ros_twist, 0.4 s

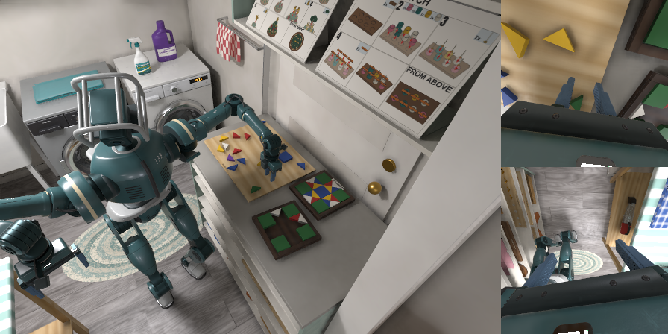R 307 -370 313, 0 0 -100, 0 -100 0, 110. L 312 481 65, 0 0 -100, 96 -27 0, 37. Base. Camera 912 -261 1099, -49 50 -72, 71 70 0

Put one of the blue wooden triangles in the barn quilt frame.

right_twist: {linear: {x: 0.000, y: 0.000, z: 0.000}, angular: {x: 0.00, y: 0.00, z: 0.00}}
right_gripper: {position: 0.110}
left_twist: {linear: {x: -0.177, y: 0.152, z: -0.001}, angular: {x: 0.01, y: -0.01, z: 0.05}}
left_gripper: {position: 0.037}
cmd_vel: {linear: {x: 0.000, y: 0.000}, angular: {z: 0.000}}
